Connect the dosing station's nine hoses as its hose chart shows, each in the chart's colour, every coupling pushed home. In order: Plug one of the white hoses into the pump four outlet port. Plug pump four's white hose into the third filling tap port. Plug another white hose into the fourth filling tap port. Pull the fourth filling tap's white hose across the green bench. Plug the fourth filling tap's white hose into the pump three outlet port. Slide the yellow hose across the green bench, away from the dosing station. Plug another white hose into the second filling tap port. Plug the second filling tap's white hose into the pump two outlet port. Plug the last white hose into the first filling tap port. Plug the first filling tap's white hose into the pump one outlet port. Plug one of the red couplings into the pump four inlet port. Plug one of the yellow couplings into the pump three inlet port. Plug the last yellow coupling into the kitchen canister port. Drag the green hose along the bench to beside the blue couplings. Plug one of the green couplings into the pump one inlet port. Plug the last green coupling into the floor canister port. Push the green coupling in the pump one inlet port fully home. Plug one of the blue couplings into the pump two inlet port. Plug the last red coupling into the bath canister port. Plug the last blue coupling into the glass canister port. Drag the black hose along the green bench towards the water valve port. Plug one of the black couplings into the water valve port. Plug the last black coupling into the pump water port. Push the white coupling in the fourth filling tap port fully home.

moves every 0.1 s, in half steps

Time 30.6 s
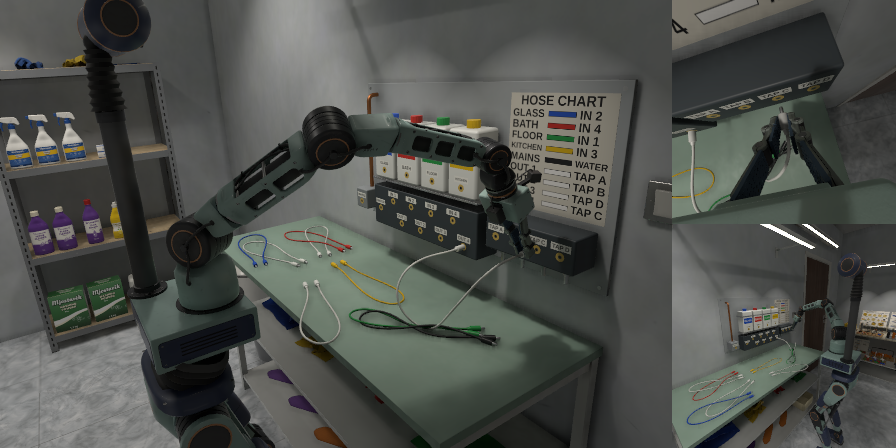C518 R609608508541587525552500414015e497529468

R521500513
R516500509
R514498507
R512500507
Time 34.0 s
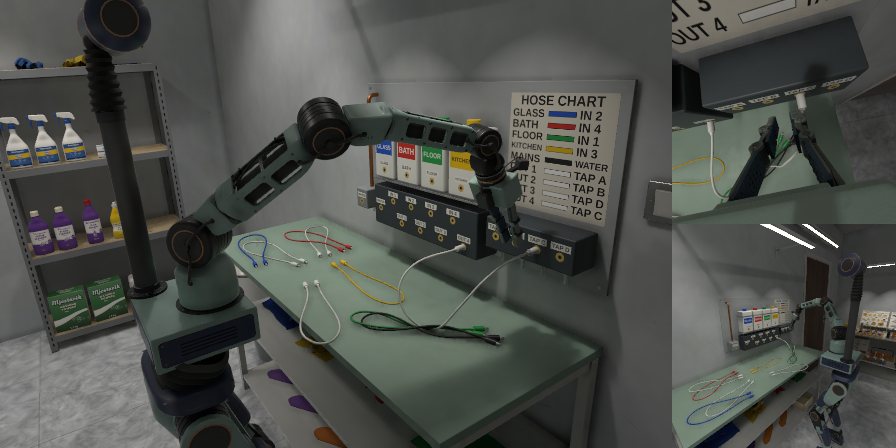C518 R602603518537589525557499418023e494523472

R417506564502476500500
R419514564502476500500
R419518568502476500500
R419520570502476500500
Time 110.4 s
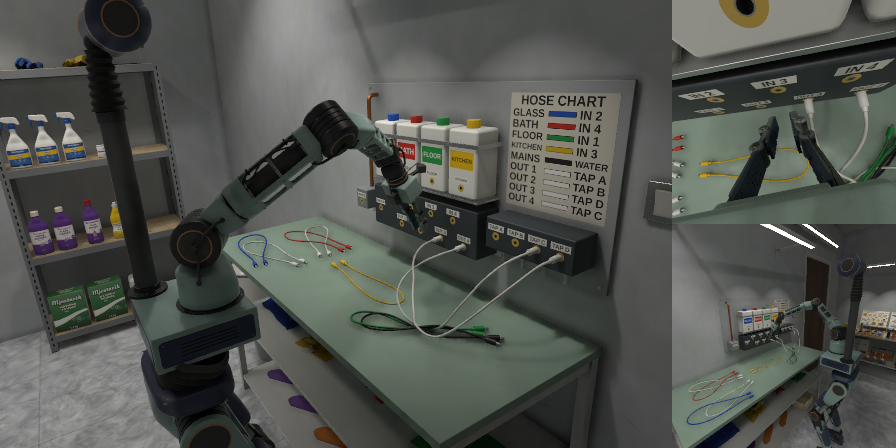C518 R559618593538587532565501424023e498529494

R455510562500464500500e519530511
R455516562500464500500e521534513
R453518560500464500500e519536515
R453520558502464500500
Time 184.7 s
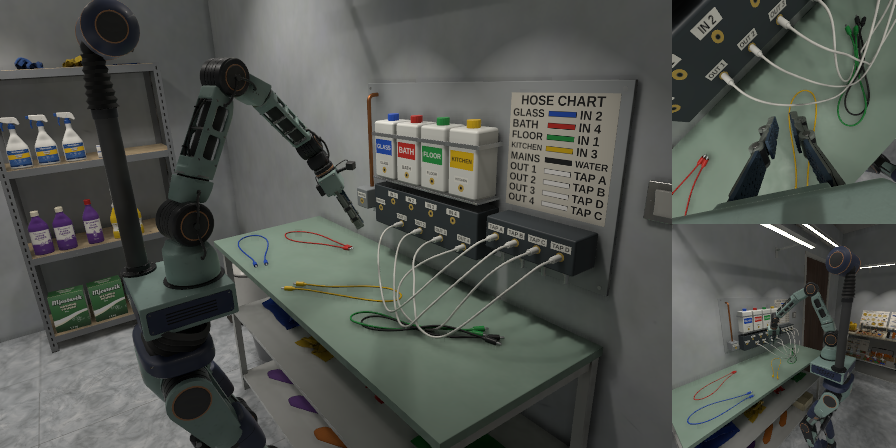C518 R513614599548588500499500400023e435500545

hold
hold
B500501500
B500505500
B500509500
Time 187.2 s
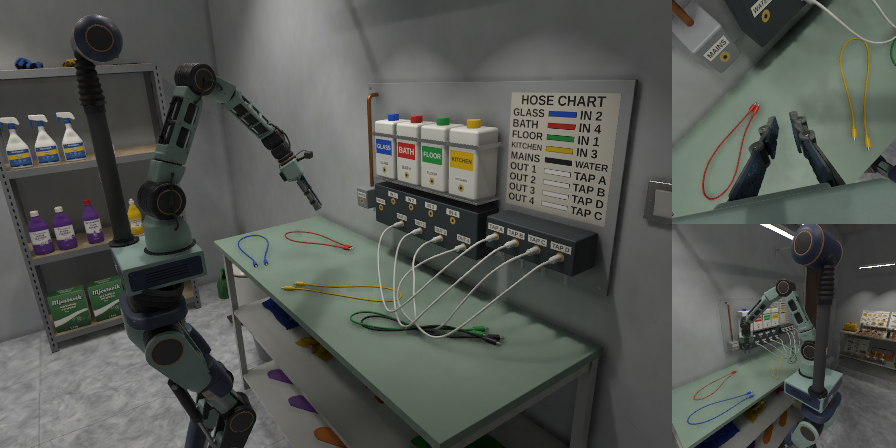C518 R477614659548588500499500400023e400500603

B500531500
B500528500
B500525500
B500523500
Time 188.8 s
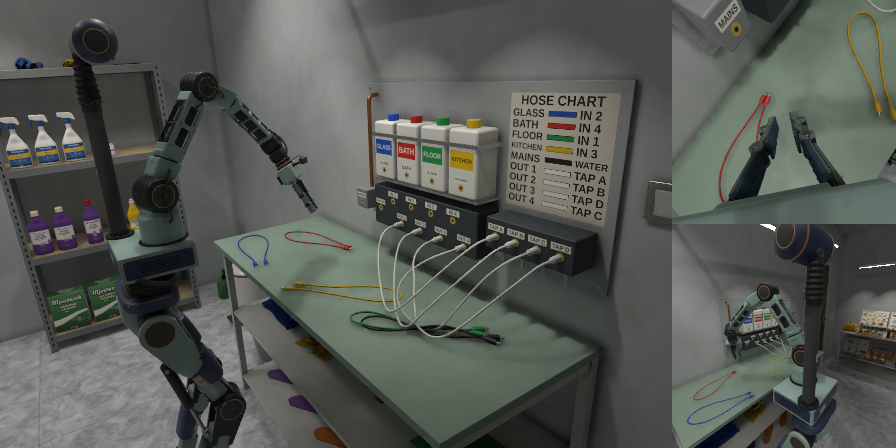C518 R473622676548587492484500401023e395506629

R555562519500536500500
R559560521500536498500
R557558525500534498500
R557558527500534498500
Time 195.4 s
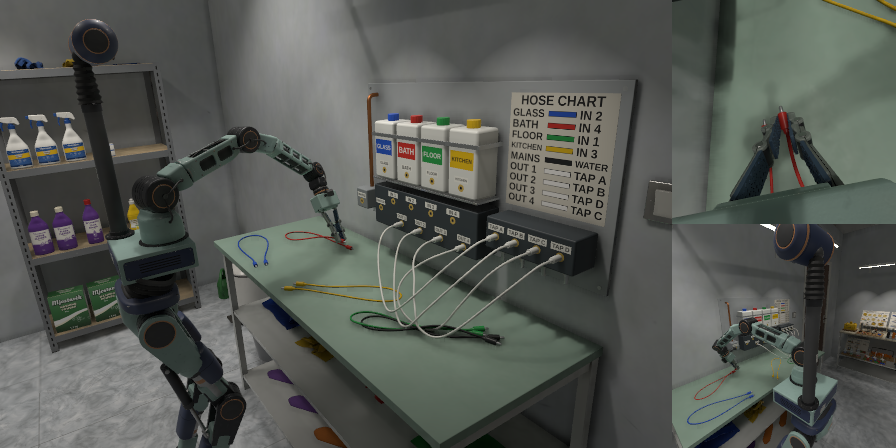C518 R497654680534587463427500432015e418548653

R469422437498478502500
R471422437498476502500
R473420439498476502500
R477414441498476500500
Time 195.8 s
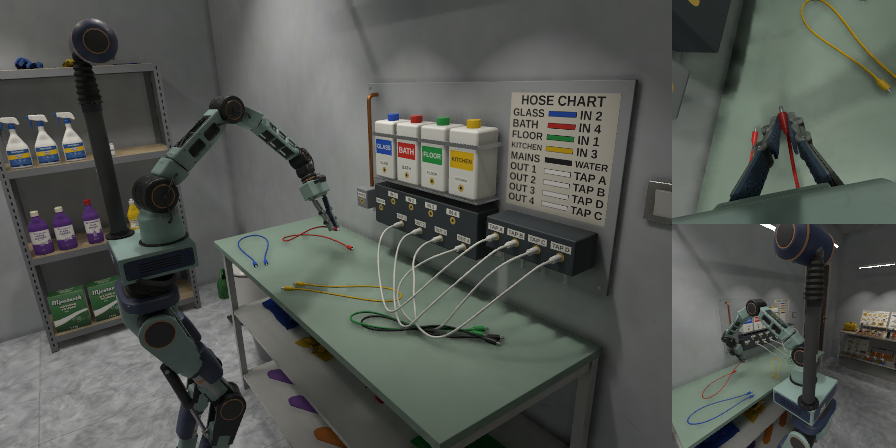C518 R491636666540587470440500420015e410523641

R481412445498476500500
R483412449498474502500
R486412451498474502500
R488414451500474502500
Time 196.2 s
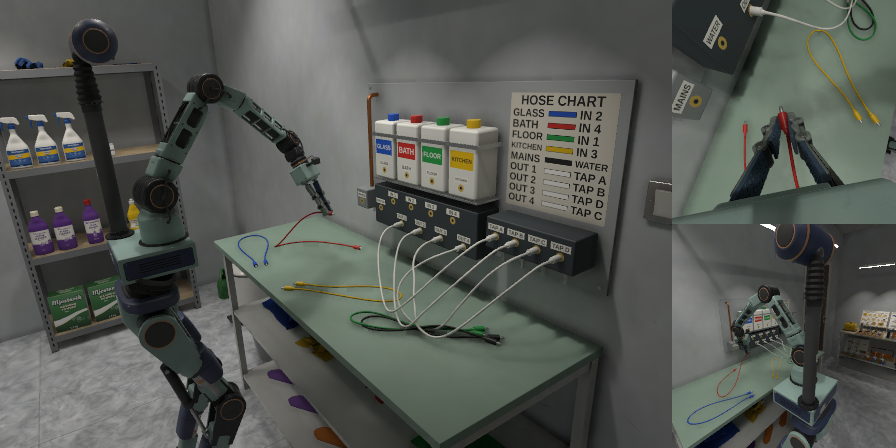C518 R487617655545586479457500409015e399506625

R490420454500474500500
R492430462498476500500
R494440468498480502500
R497452474500484502500
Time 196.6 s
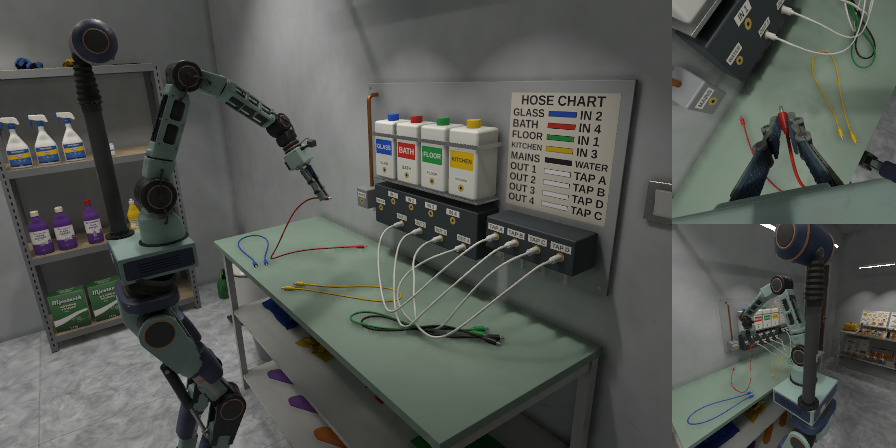C518 R485603647548586486473500404015e388496611

R497464480500486500500
R499480490
R500494498
hold
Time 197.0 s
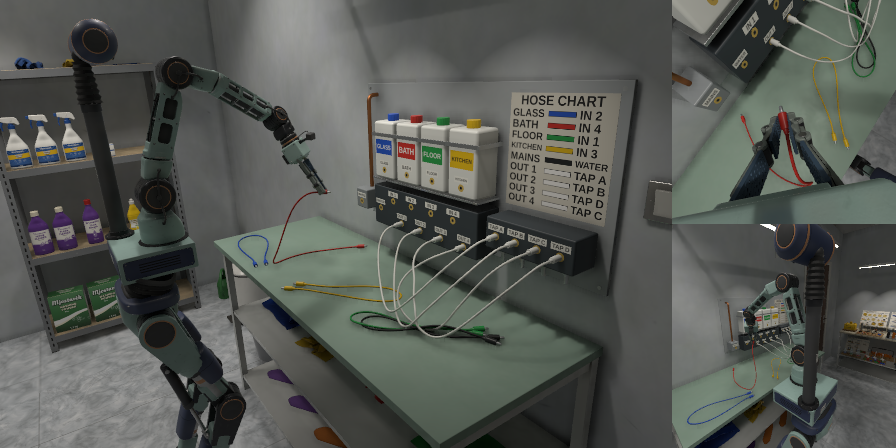C518 R484596643549587490481500402015e385495607

hold
hold
hold
B500498500
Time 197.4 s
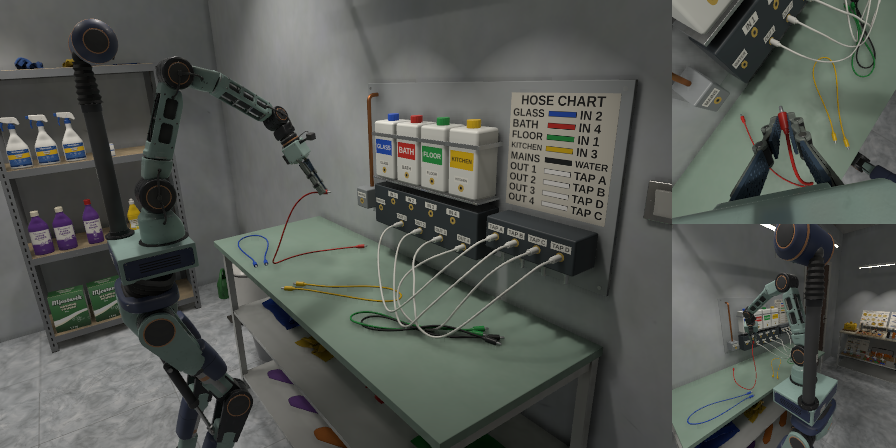C518 R484596643549587490481499402015e385495607

B500494500
B500488500
B500483500
B500479500
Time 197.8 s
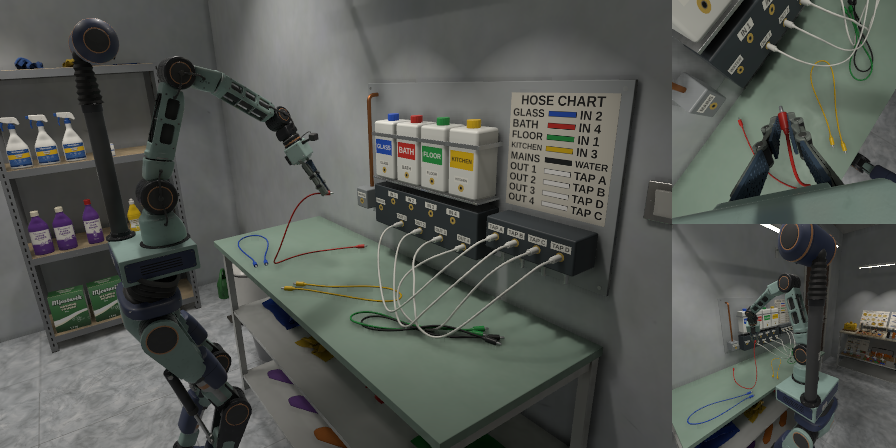C518 R486596639549587490481499402015e387495604

B500476500
B499473500
B499470500
B500467500
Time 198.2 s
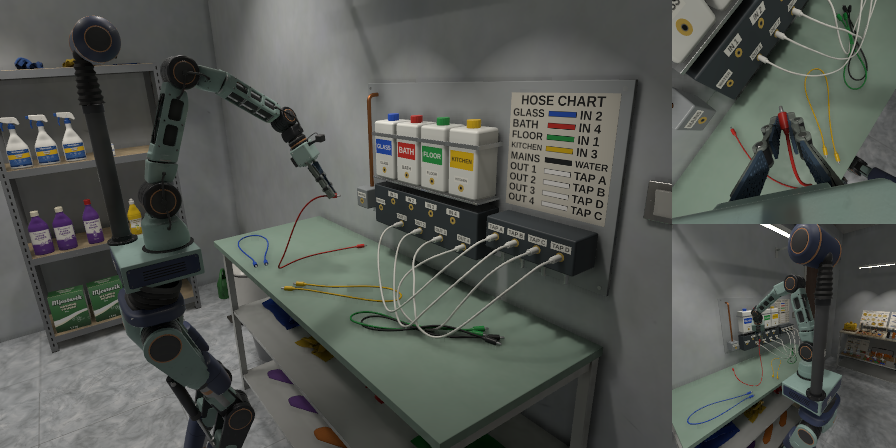C518 R493596628549587490481499402015e393495593

B500464500
B500463500
B500463501
B500463501
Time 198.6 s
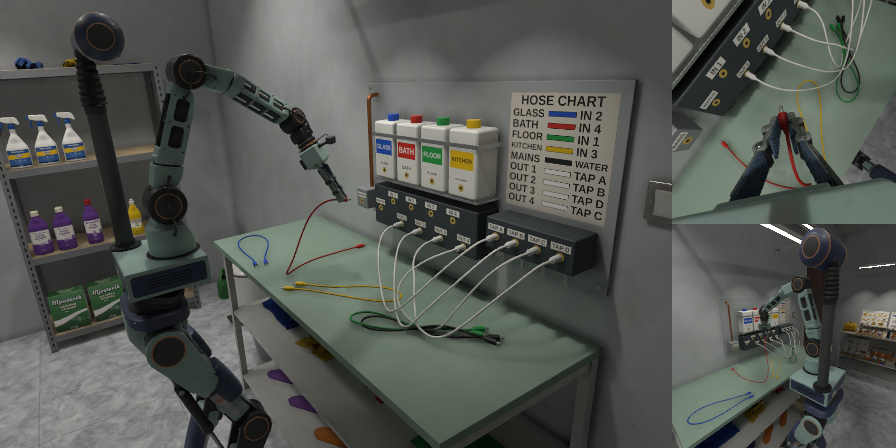C518 R502596614549587490481500402015e402495580

B499465500
B499465500
B500467500
B500470500
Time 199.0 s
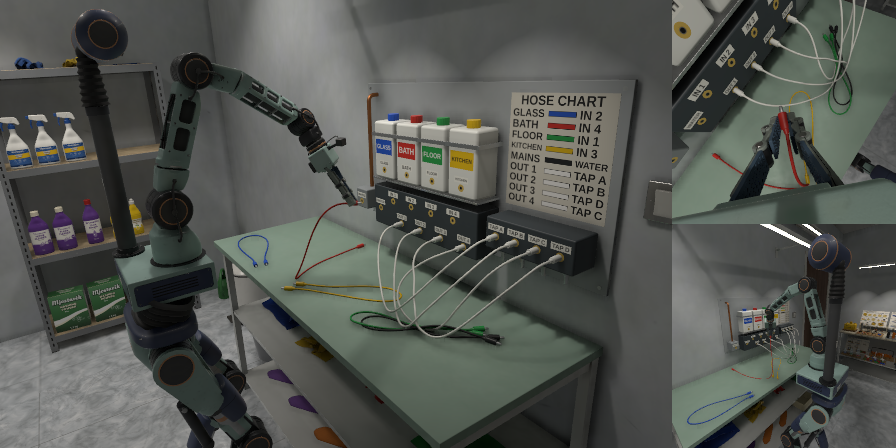C518 R510596601549587490481500402015e409495566

B500473500
B500476500
B500480500
B500485500
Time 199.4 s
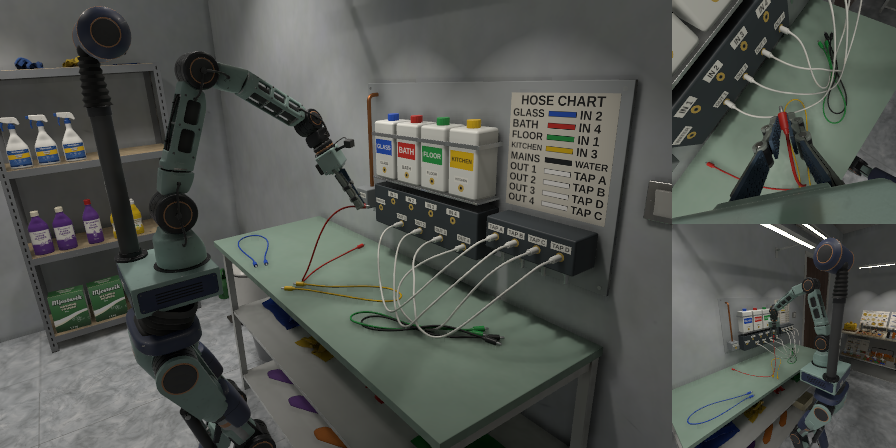C518 R515596592549587490481500402015e415495557

B500489500
B500494500
hold
hold
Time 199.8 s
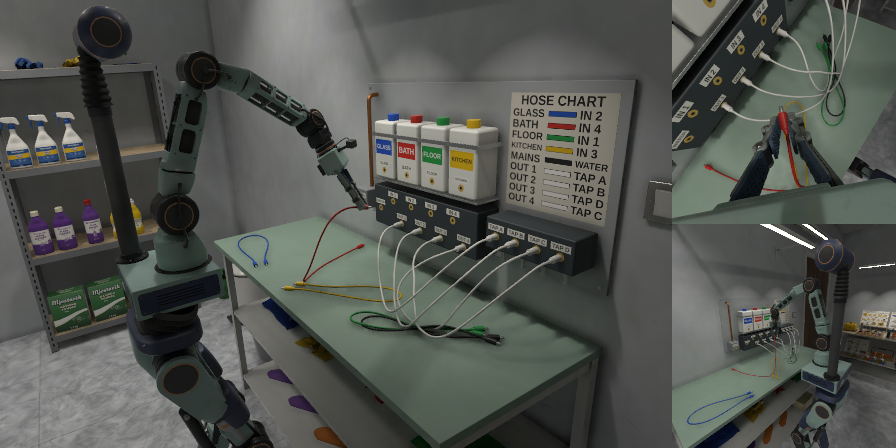C518 R516596591549587490481500402015e417495555

hold
hold
R528498495
R558494491
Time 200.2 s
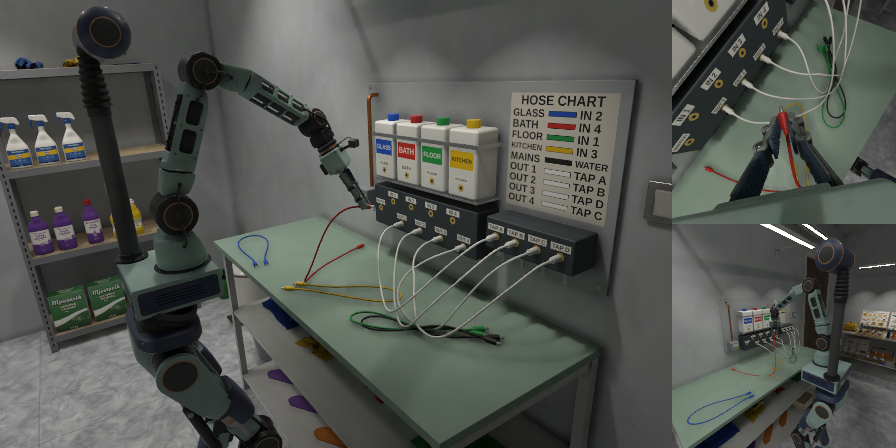C518 R520596590549587490481499402015e418495555

R581494486502500500500
R589492486502498500500
R581492486502490498500
R568494489500482498500
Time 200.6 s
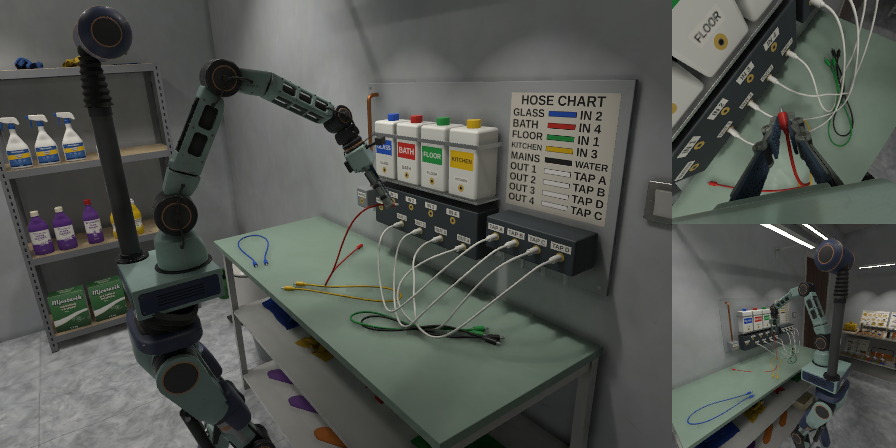C518 R536595587548587492484500401015e429500556

R559494487500474498500
R559494485502468500500
R559494481502466500500
R559496479502464500500
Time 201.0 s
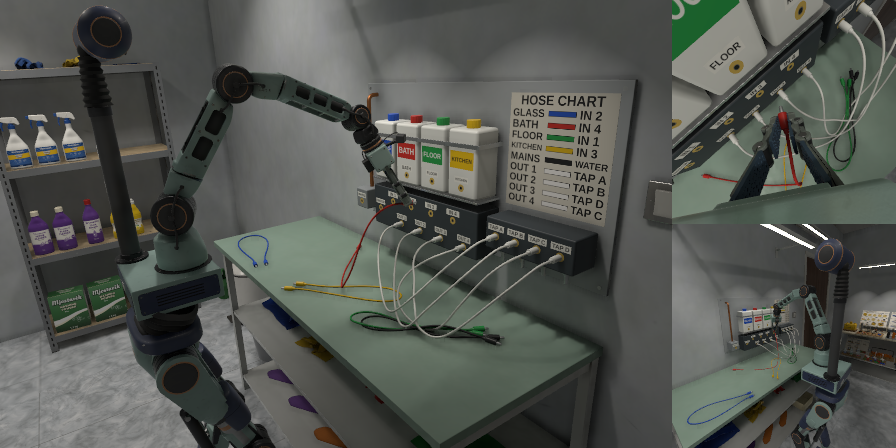C518 R550593583549587504509500400015e438503551

R557498475500464500500
R554500467500464500500
R546504462502464500500
R542508456502464500500
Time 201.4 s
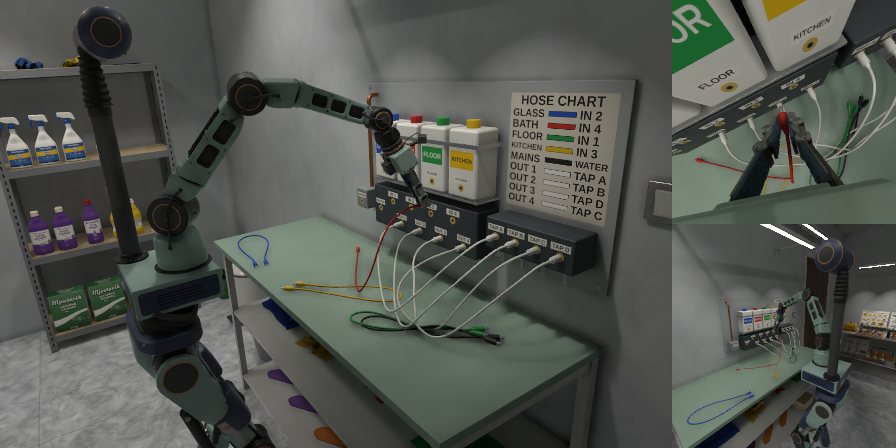C518 R560594577545588516533500405015e448509540

R534516458500468498500
R524524465500472498500
R521534477500482500500
R523544485
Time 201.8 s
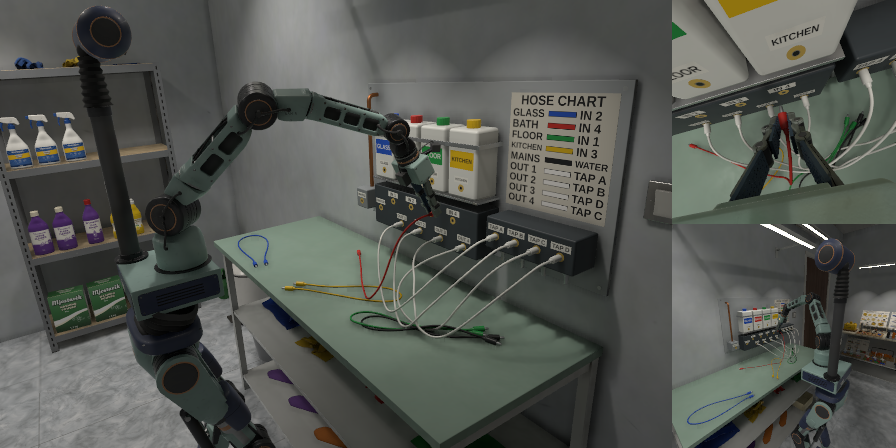C518 R567599569541588525551500414015e455516530

R524544497
R518534503
R510518503
hold
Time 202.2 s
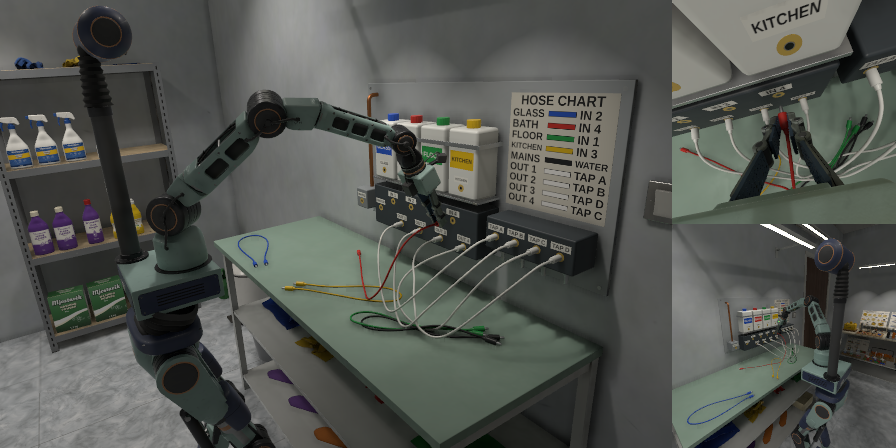C518 R571607569541588525551500414015e460521531

hold
hold
R512502505498498498500
R525504511
R523504513500500498500
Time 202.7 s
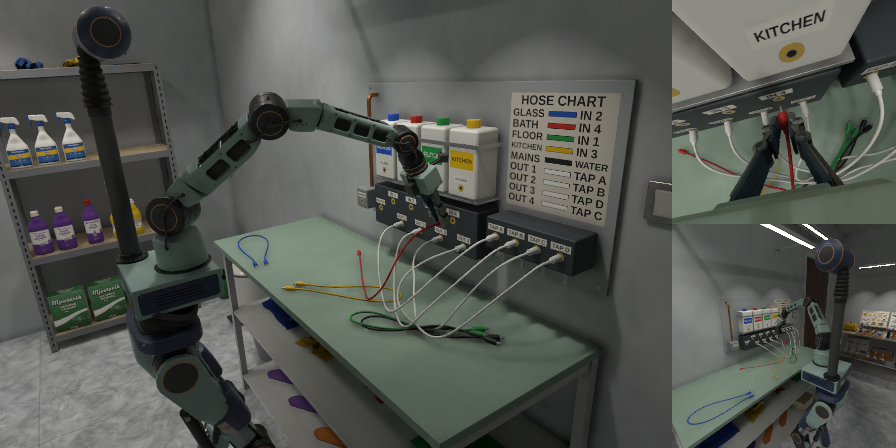C518 R573607570542588524552499415015e462523532

R516502509
R514498507
R514500509
R519500511
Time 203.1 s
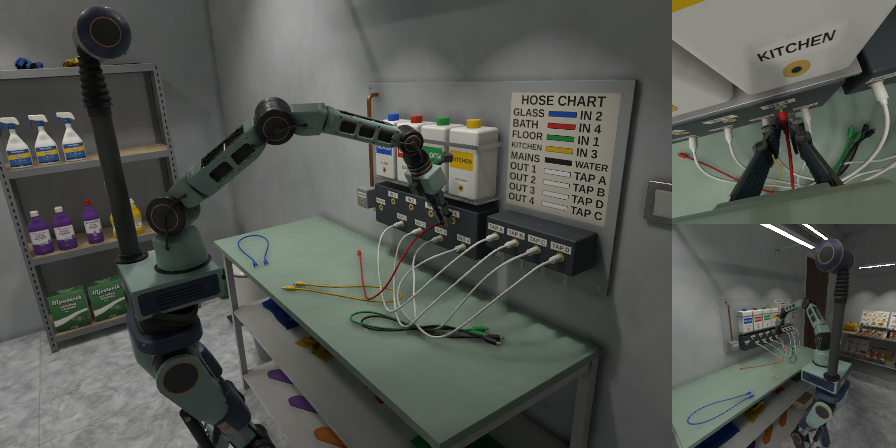C518 R576607572542588524552499415015e464526534

R523498513
R523498513
R523500513
R523500513504500492500
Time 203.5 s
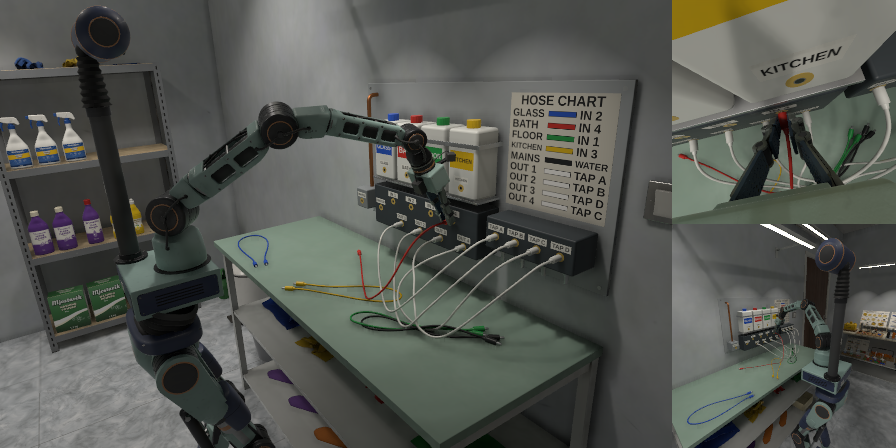C518 R578607573540588524552499415015e466529535

R516500509505500490500
R518500509505500490500
R518498509505500490500
R521498511502502494500
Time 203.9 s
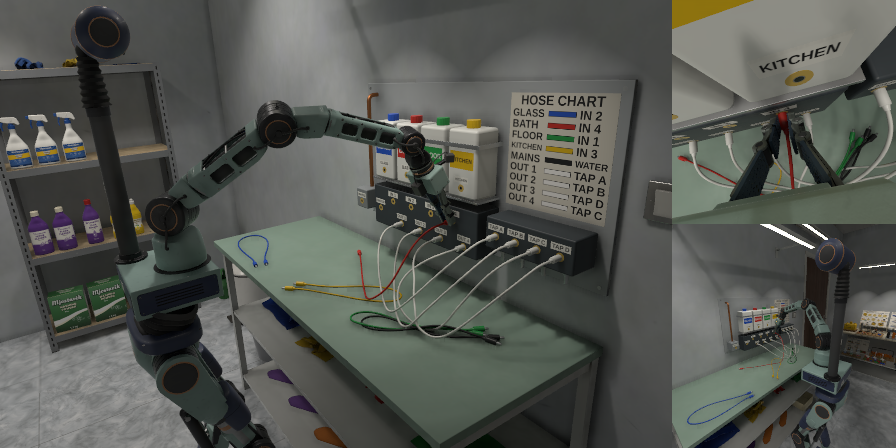C518 R578608573543587526552499415015e465528534

R518498509500502498500
R508498504500500498500
R498498498500500498500
R496496496
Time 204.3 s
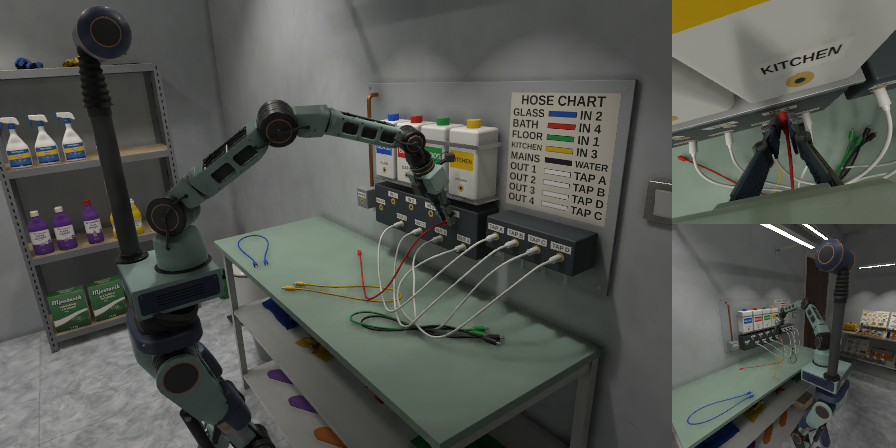C518 R578607573542587525552499415015e465527535

hold
hold
R498498498
R498500500500500500510
R500500500500500500505
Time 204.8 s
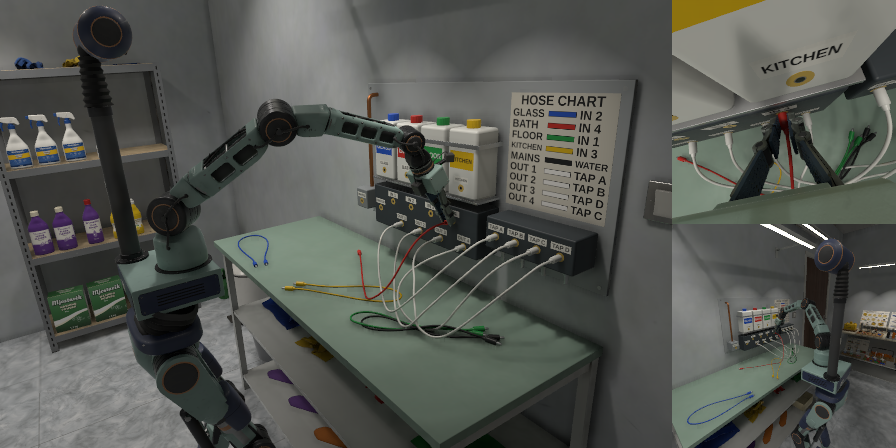C518 R578607573543587524552499414015e465527534

hold
hold
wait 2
R498500500
R494502498
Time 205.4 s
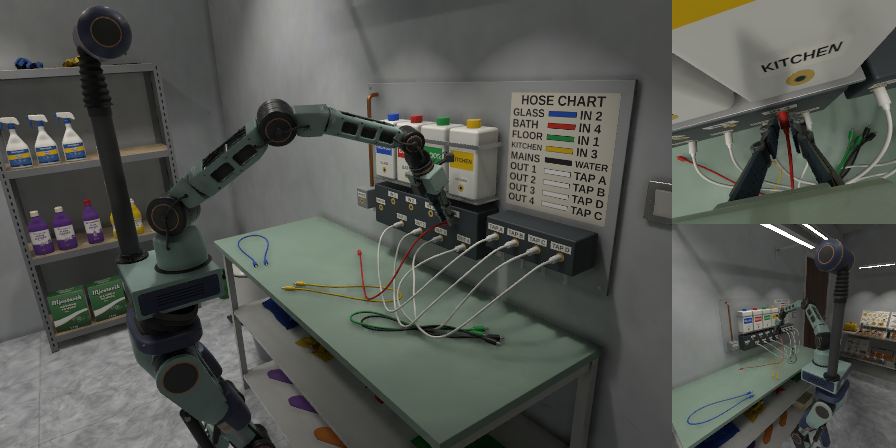C518 R578607573543587524552499414020e465527534

R492502494
hold
R498500498
Re502502494
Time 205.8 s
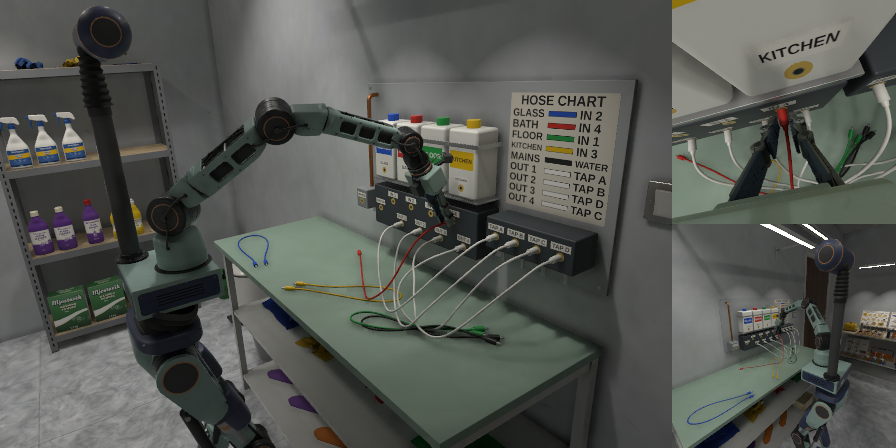C518 R577608573543587524552499414020e464526534

R500500500500500502480
hold
hold
hold
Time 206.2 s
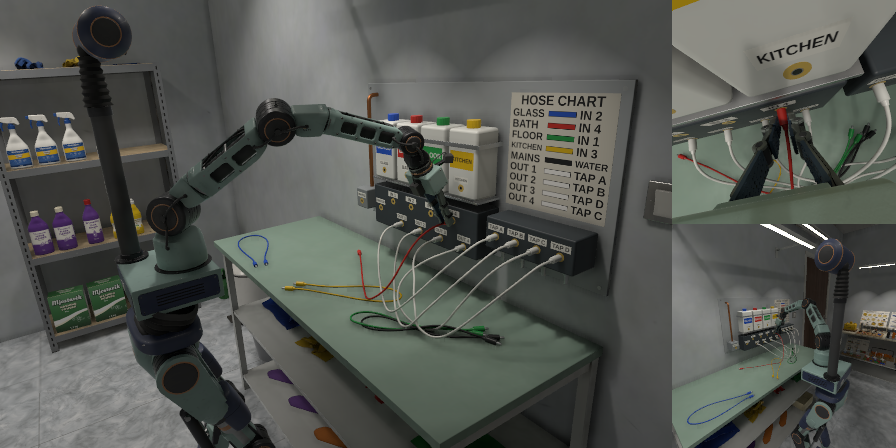C518 R577608572542587524552499414015e465527533

hold
hold
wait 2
R502498500496500504500
R502496500494500508500
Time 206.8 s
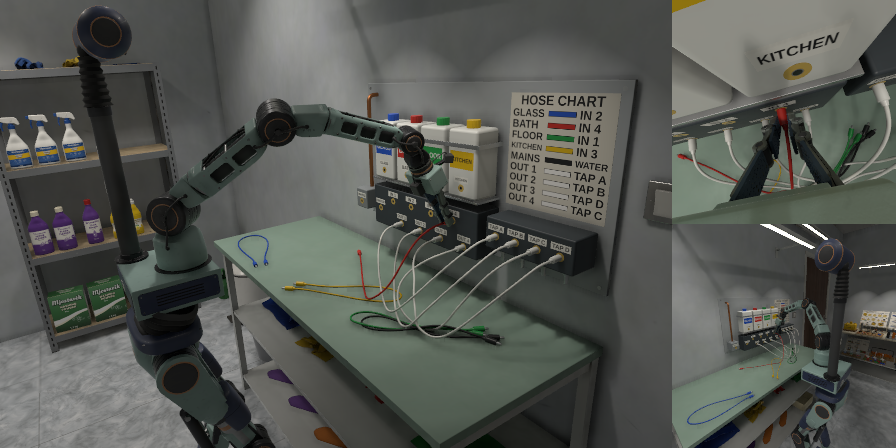C518 R577608572541588523552499414015e465528534

R502498500496500506500
R502498500
R510498503498500502500
R516498509496500504500
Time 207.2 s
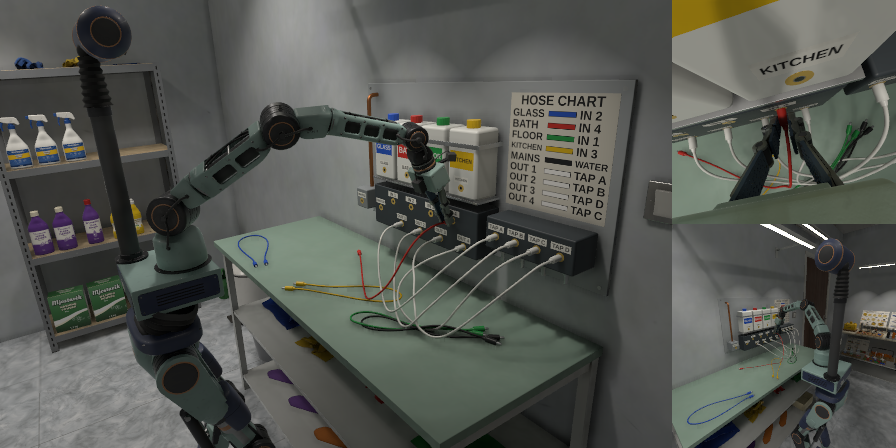C518 R577607572538590522552499414015e467530536

R521498511498500502500
R523498513500500498500
R525500513504500492500
R525500513507502488500
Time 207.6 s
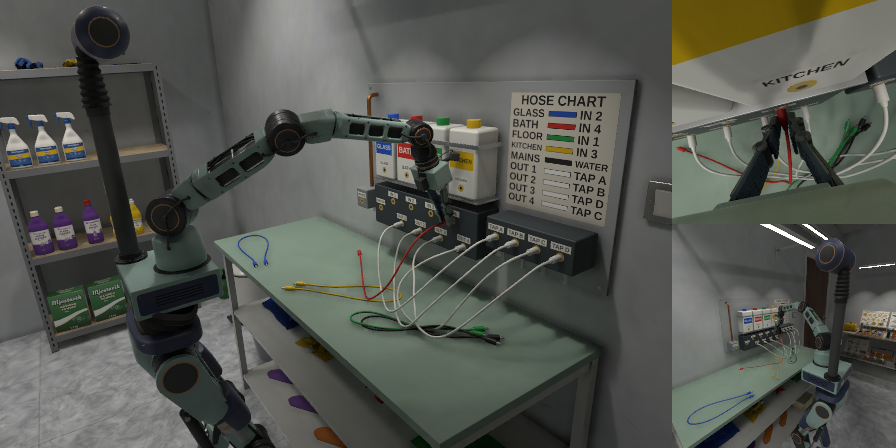C518 R577607573534592520552499415015e470534538

R525500513509502484500
R525500513509500482500
R525500513509500484500
R525500513507500486500
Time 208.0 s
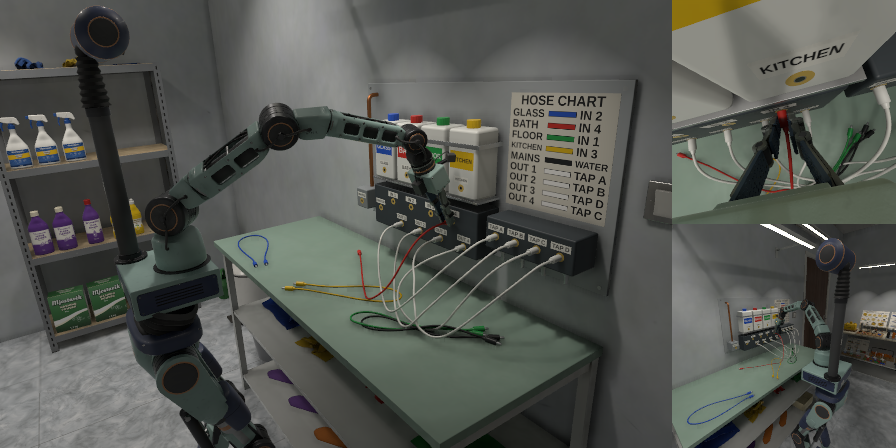C518 R577608573540589523552499415015e467530535

R525500515504500492500
R525498513500502500500
R514498507498502502500
R504498500498500500500
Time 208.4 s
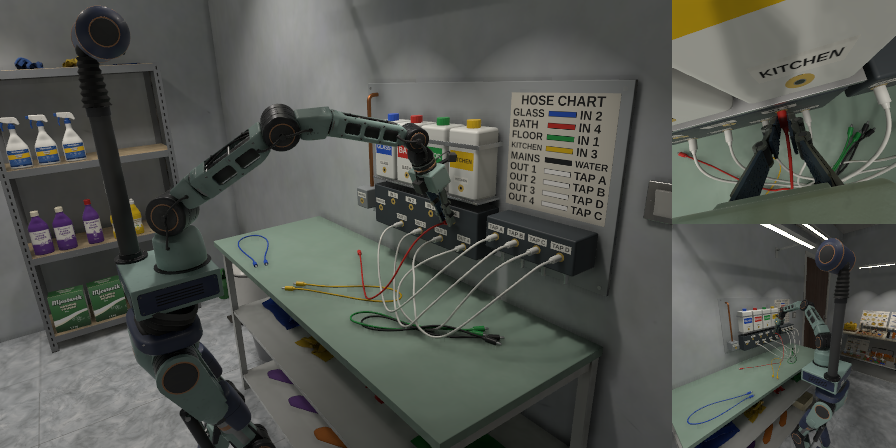C518 R578608573538590523552499415015e467530536

R500498500
hold
hold
R502498500500500500510
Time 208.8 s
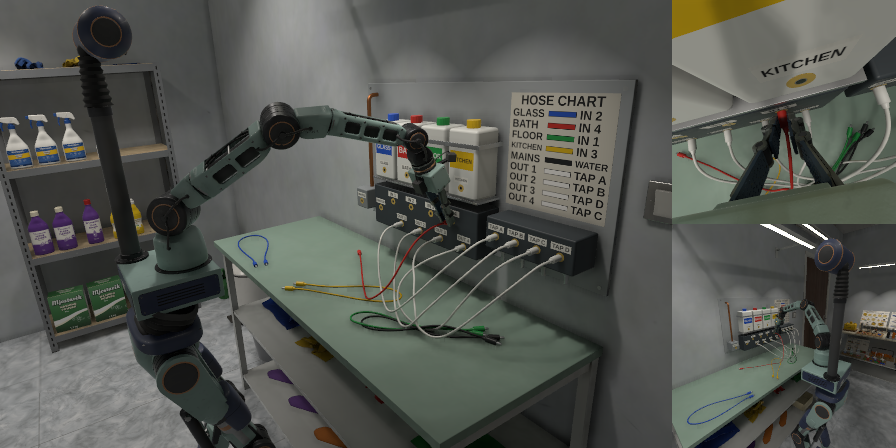C518 R578608573539589522552499415015e467529536

R502498500500500500508
hold
R498502498
R496498498
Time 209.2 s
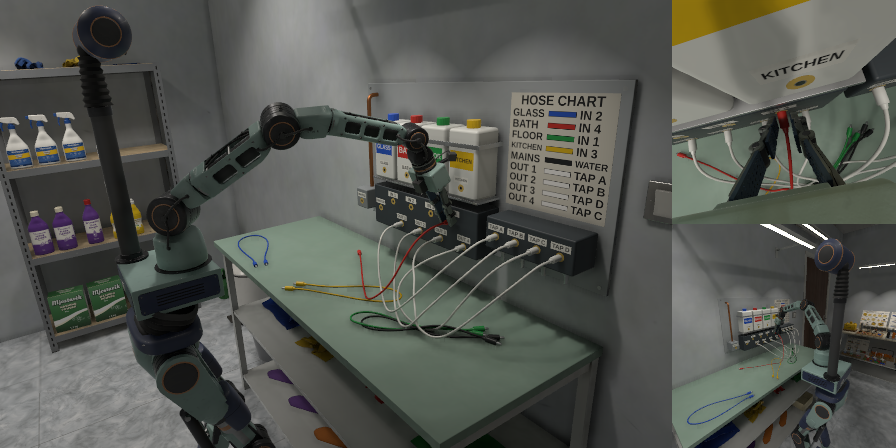C518 R578607573539589522552499415023e467529536

R478482497
R460468496502498502500
R448470501502490502500
R446486507500482500500
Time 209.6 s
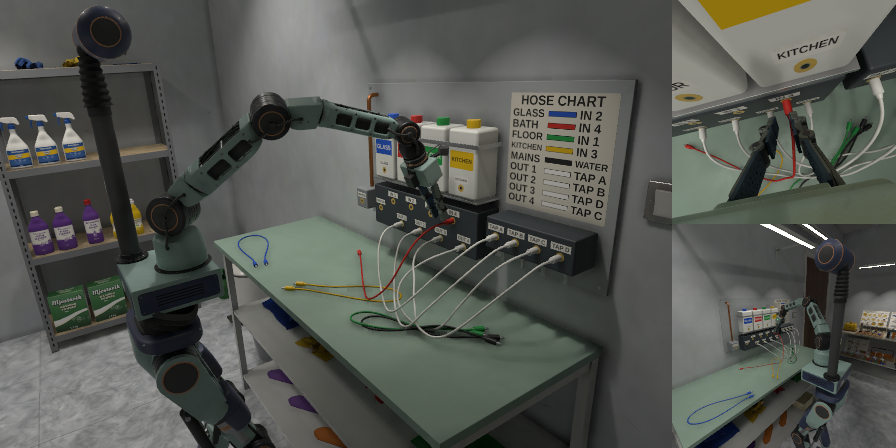C518 R570602572538589524555500416023e461522533

R445498515500474500500
R441504519500468500500
R439510521502464500500
R439514521502464500500
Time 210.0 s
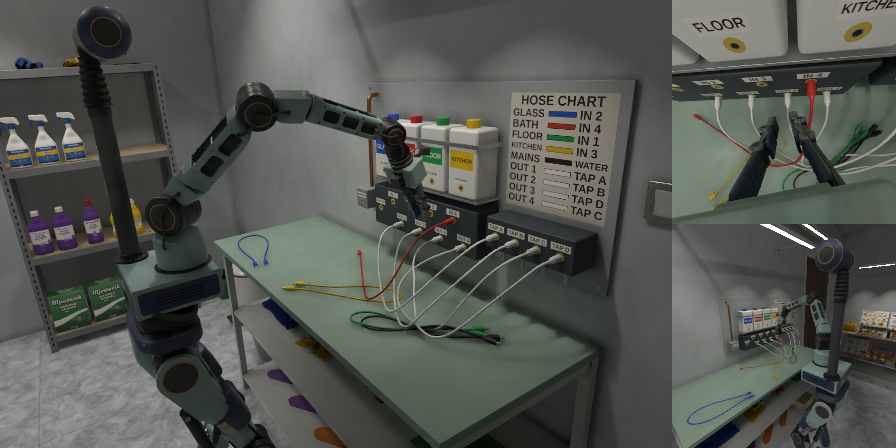C518 R557603576532589532572499431023e455516527

R439516521500464502500
R441518523500464502500
R441522523502464500500
R439522519502464500500e496506466
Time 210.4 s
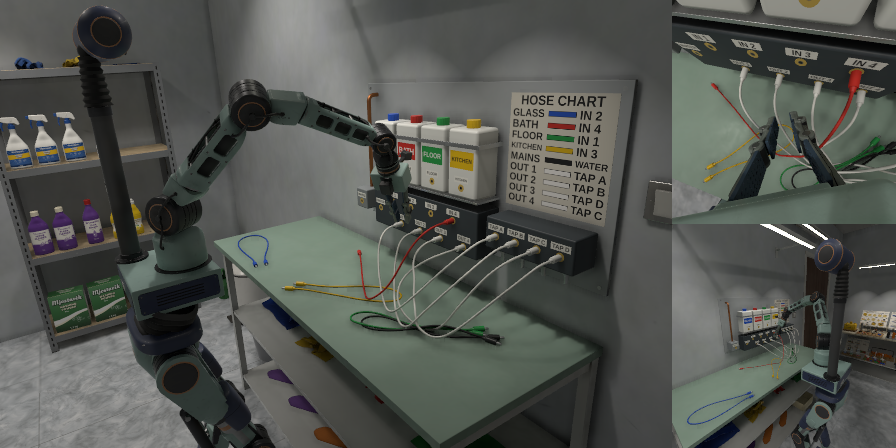C518 R544607581523589540588499453023e452515521

R441522519502464502500
R441524519500464502500
R441524521500464500500
R441522519502464500500
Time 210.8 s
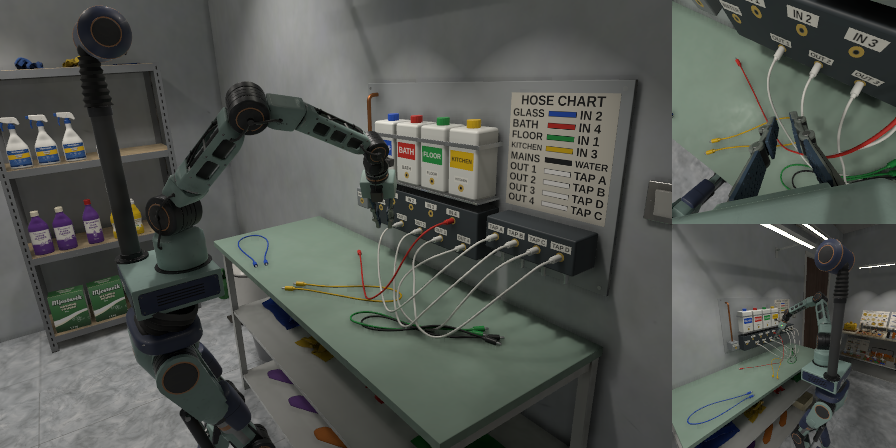C518 R533612585512589545597499475023e452517516

R441526517502466502500
R441526517500466502500
R441526517500464500500
R441526515502464500500
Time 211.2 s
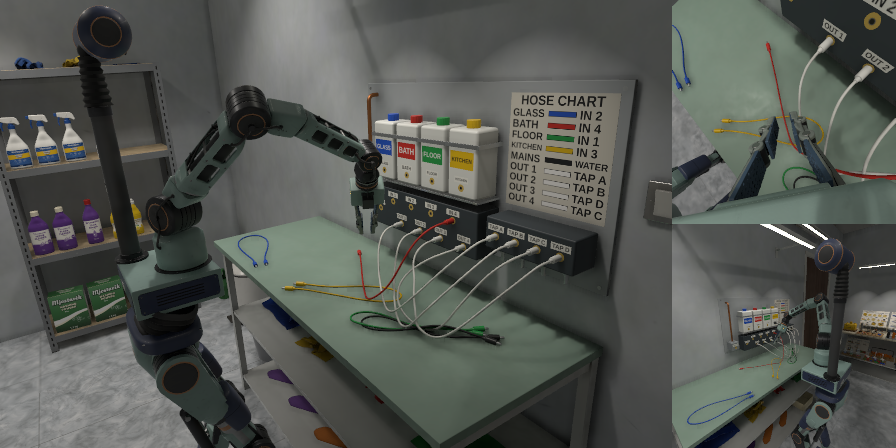C518 R518618590498588547600499505023e453519513

R441528515502464502500
R441526515500464502500
R443526515500466500500
R441528513500466500500
